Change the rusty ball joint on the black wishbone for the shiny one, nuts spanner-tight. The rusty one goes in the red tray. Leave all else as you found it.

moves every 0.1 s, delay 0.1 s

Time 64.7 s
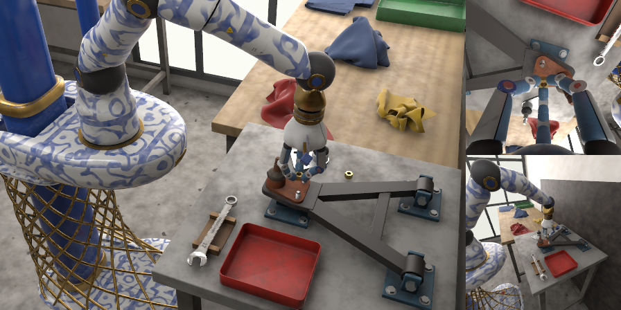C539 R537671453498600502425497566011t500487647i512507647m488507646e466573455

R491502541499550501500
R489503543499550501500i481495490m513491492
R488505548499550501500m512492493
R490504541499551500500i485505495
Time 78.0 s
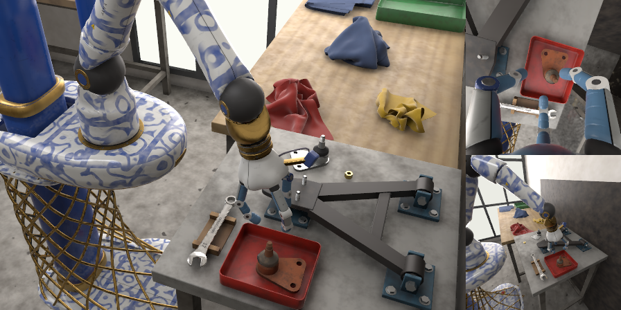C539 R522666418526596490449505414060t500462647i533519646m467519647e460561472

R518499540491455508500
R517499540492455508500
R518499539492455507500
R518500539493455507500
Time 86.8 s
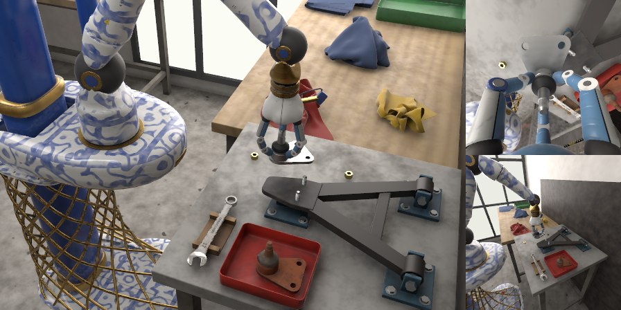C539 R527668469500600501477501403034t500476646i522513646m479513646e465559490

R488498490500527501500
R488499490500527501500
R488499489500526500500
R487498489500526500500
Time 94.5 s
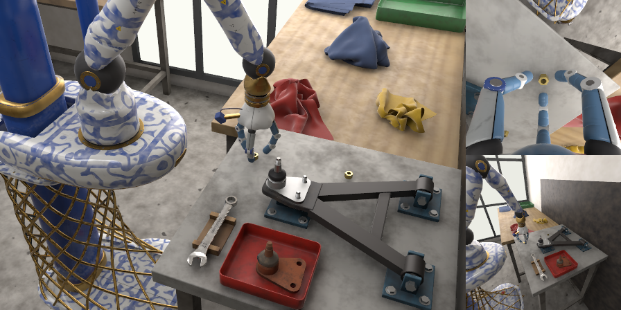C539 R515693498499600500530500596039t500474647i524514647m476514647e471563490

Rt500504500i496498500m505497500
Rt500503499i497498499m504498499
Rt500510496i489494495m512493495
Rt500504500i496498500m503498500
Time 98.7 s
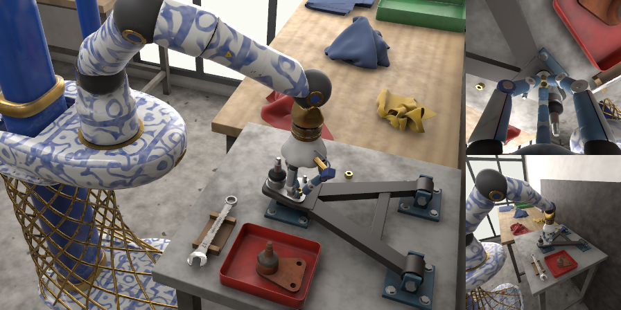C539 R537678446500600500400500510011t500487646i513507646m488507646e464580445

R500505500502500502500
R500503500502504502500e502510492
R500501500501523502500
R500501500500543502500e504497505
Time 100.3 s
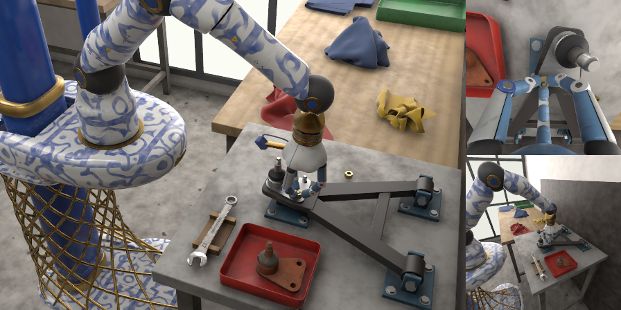C539 R537680446497600503578500563011t500487646i513507646m489507646e472574460

R501502501499556502500
R501502501498555502500i484493491m513491492
R501502500499555503500
R500502500499556502500
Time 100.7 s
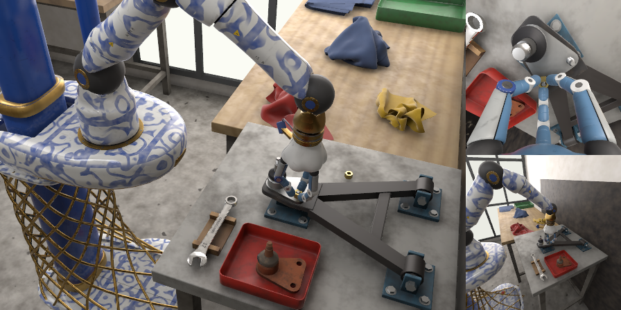C539 R537680446497600503599503486011t500486646i513506645m489507645e475572466

R500502500498556502500
R501502500498556502500
R501502500498556502500
R501502500498555502500i486493493
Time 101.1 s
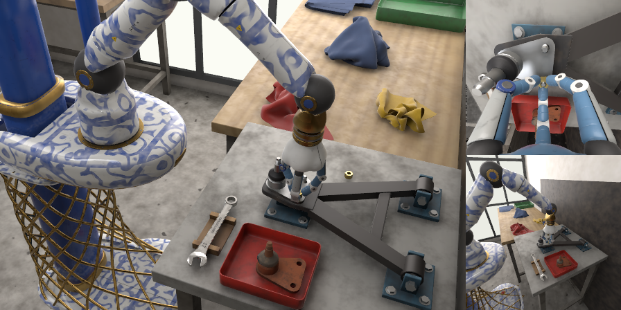C539 R537680446497600503557504418011t500486646i512507645m488506646e478572472

R501502500499555502500
R500502500499556502500
R500502500498556502500
R500502500498556502500
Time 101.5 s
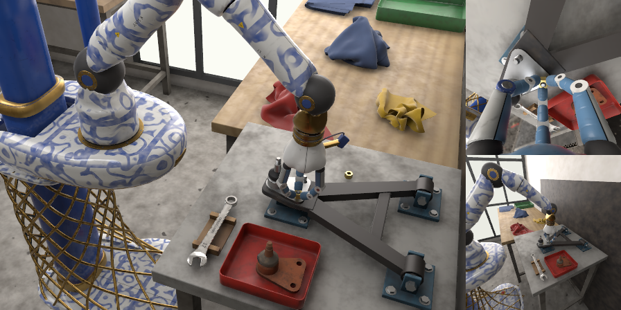C539 R537680446497600504479503402011t500486646i512507645m488506646e481573478

R500502499498556502500
R500502499498556502500
R500502499498555502500
R500502500498556502500i487492493m516492491
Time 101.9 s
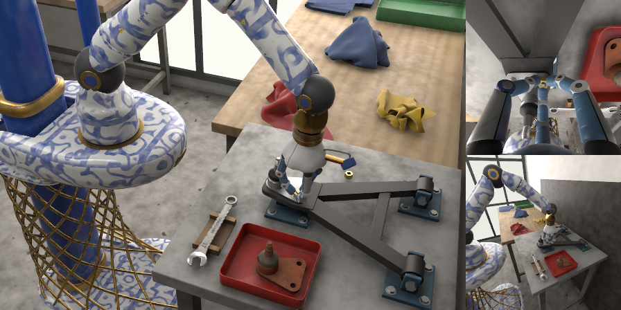C539 R537680446497600503414499449011t500486646i511507645m487506646e484574484

R500502500498556502500
R500502499498555502500
R500502499498554502500
R499503499499551502500e514514523
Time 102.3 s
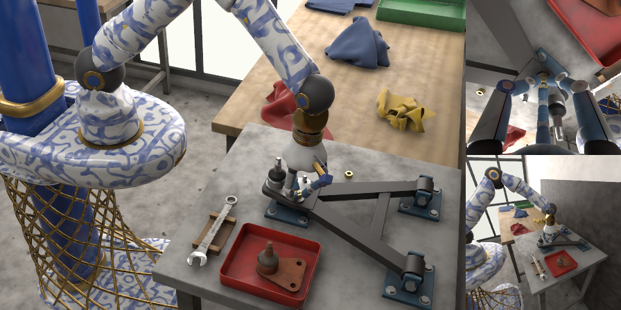C539 R537680446498600503404497528011t500487646i512508646m488507646e487575490

R500502499499534502500
R500502500499514501500e508509512
hold
Ri486490491
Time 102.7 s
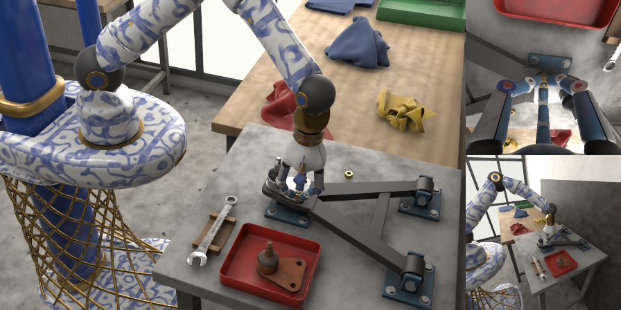C539 R537680446497600503429496571011t500487646i512508646m488507646e491579497

Rt500509496i489492494m513492493
Rt500504499i496497498m505497498
Rt500499500i500501500m499500500
Rt500499500i501501500m499501500
Rt500498500i501501500m499501500
Rt500498500i502501500m499501500
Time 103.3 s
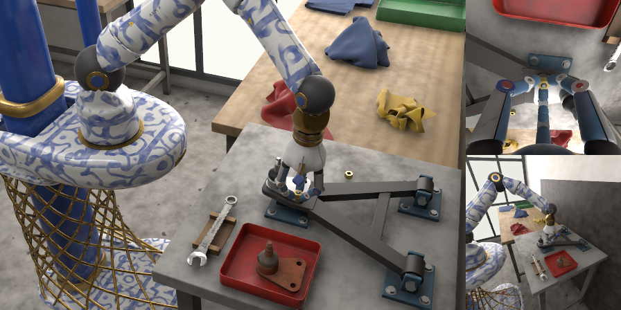C539 R537680446497600503429496571015t500485646i513509646m486508647e491580498

Rt500496500i503502500m497502500
Ri502501500
Ri502501500
Rt500498500
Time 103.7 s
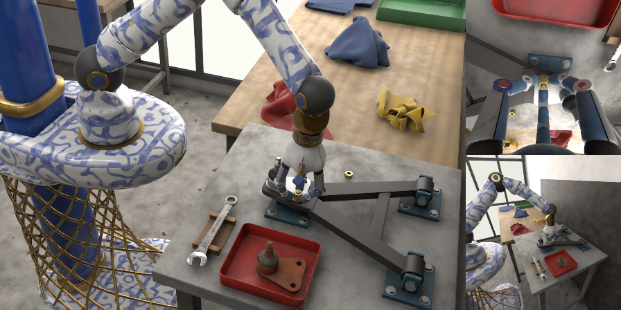C539 R537681446497600503429496571021t500482646i516510646m483510647e491580498

R500500500500497500500i502500500
R500500500501479500500
R500499500502459499500
R500499500502448498500
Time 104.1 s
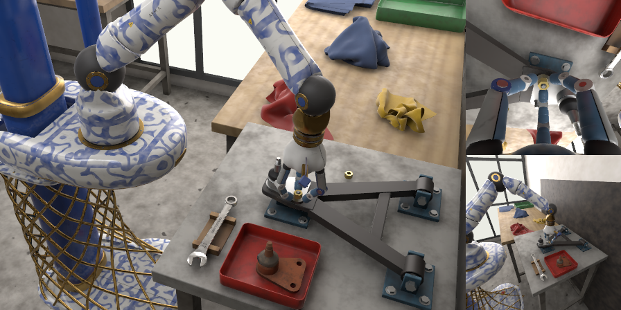C539 R537681446497600503416495554024t500480646i517510646m483510647e491580497

R500500500502445498500
R500500500502445498500
R500500500502445498500
R499499500502445498500m499501500
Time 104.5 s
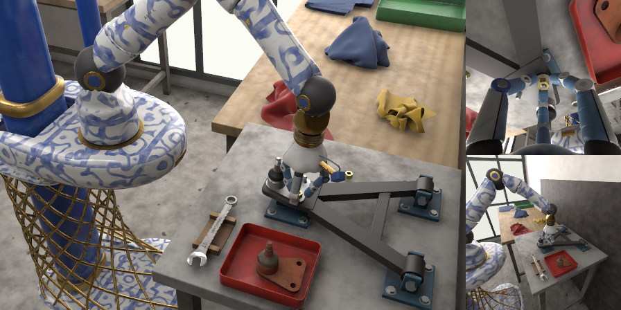C539 R537681446497600503403497477024t500480646i518510646m483510646e488576491

R500499500502445498500
R500499500502445498500
R500499500502445498500
R499500500502445498500
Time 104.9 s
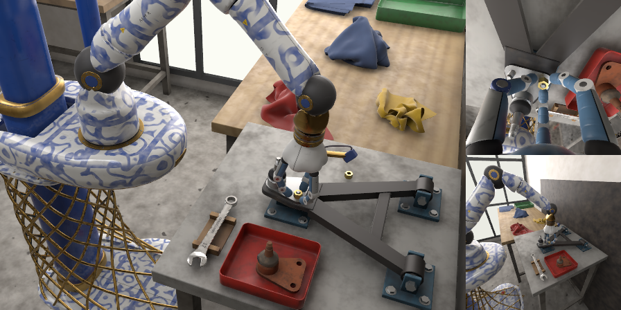C539 R537680446497600503450501413025t500480646i518510646m482510646e484574485

R500500500502445498500
R500499500502445498500
R500499500502445498500
R500500500502445498500
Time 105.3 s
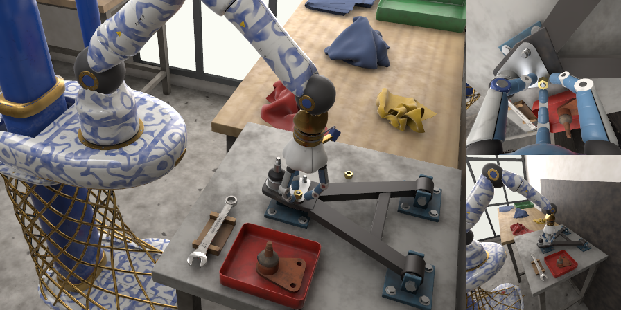C539 R537680446497600503529504404025t500480646i518510646m482510646e481573479

R500500500502445498500
R500500500502445498500
R500500500502445498500t500499500
R500499500502445498500
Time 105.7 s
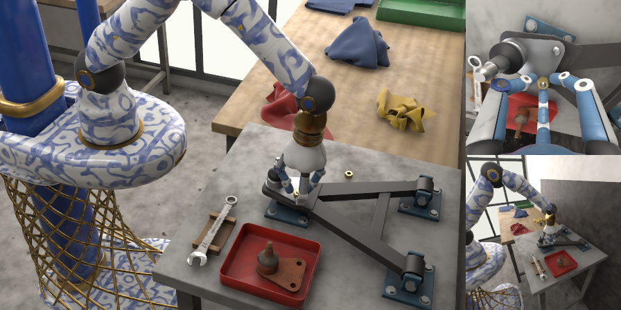C539 R537680446497600503590504456025t500480646i518510646m482510646e479572473

R500499500502445498500
R500499500502445498500
R500500500502445498500
R500500500502445498500
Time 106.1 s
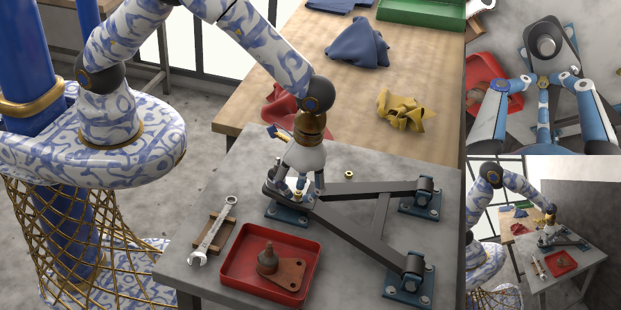C539 R537680446497600503593502536025t500479646i518510646m482510646e476573468

R500500500501445498500
R500499500501445498500
R500499500502445498500
R500500500502445498500
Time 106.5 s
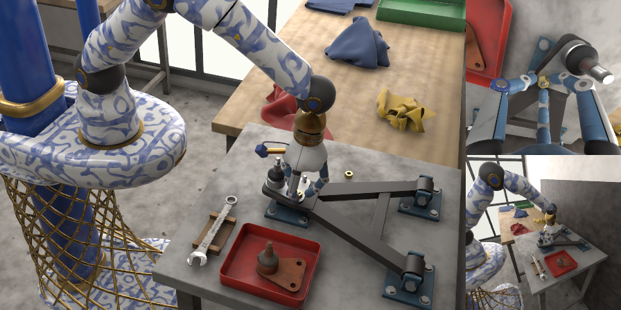C539 R537680446497600503538499593025t500479646i518510646m482510646e473574462

R499500500502445497500
R499500501502445497500
R500499500501445498500
R501499500501446498500
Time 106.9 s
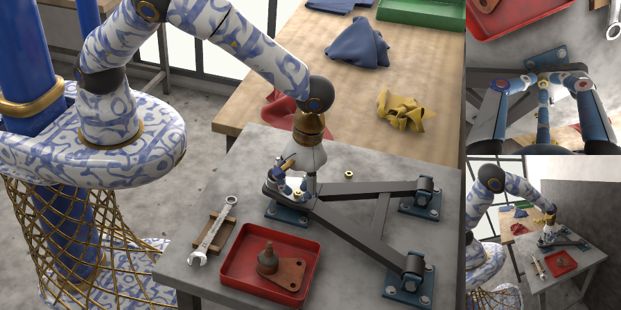C539 R537680446497600503458496591025t500479646i518510646m482510646e470575456

R500500500502446498500
R499500500502445498500
R500500500502447498500e492511480
R500499500501465498500
